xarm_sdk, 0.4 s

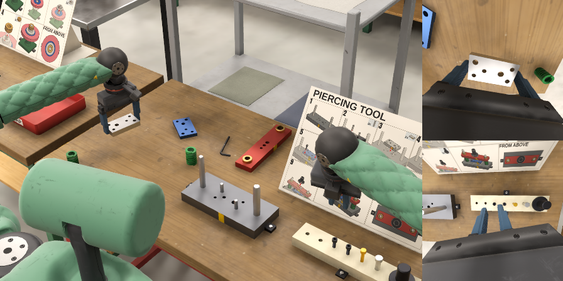R 639 -201 181, 31 3 -95, 8 -100 0, 23. L 750 535 91, 0 0 -100, -93 37 0, 96. Camera -406 -551 1149, 67 45 -59, 52 -85 -4
right.set_servo_cartesian([638.6, -201.3, 181.3, -180.0, -18.2, 4.7])
right.set_gripper_position(175)
left.set_servo_cartesian([750.1, 534.7, 91.2, 179.9, 0.1, -112.0])
left.set_gripper_position(740)

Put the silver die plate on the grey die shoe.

right.set_servo_cartesian([638.9, -200.3, 181.1, -180.0, -18.3, 4.6])
left.set_servo_cartesian([730.1, 428.2, 139.1, 179.9, 0.1, -84.8])
left.set_gripper_position(649)
